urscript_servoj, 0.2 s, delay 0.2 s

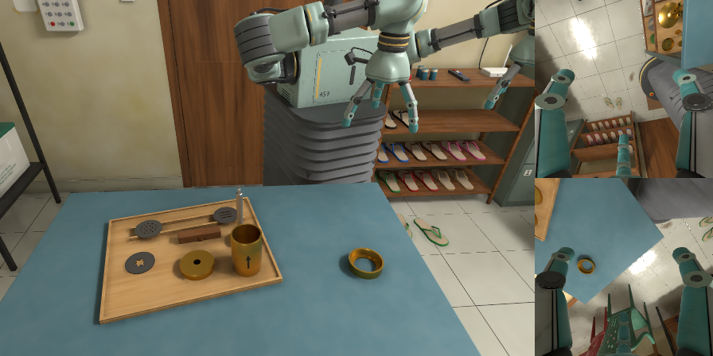R joints 115 26 -83 98 -112 130 120, 443 -93 1075, 0 0 -100, 0 100 0, 142, tips 0 -82 147, 71 41 147, -71 41 147. L joints 123 41 -99 86 -114 132 -92, 499 258 1093, 0 0 -100, 0 -100 0, 142, tips 0 82 147, 71 -41 147, -71 -41 147. Torso joints 266. Base. Camera 1060 -596 1402, -78 30 -55, 35 94 1
servoj([2.0033, 0.4468, -1.4562, 1.7120, -1.9505, 2.2626, 2.0961]) # right
rq_move(0) # right
set_thumb([0.000, -0.082, 0.147]) # right
set_index([0.071, 0.041, 0.147]) # right
set_middle([-0.071, 0.041, 0.147]) # right
servoj([2.1493, 0.7075, -1.7215, 1.5020, -1.9923, 2.3048, -1.5992]) # left
rq_move(0) # left
set_thumb([0.000, 0.082, 0.147]) # left
set_index([0.071, -0.041, 0.147]) # left
set_middle([-0.071, -0.041, 0.147]) # left
set_torso([0.266])
set_base([0.000, 0.000, 0.0000])

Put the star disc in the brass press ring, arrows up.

rq_move(6) # left
set_thumb([0.000, 0.070, 0.152]) # left
set_index([0.065, -0.038, 0.150]) # left
set_middle([-0.065, -0.038, 0.150]) # left
set_base([0.000, 0.000, 0.0001])
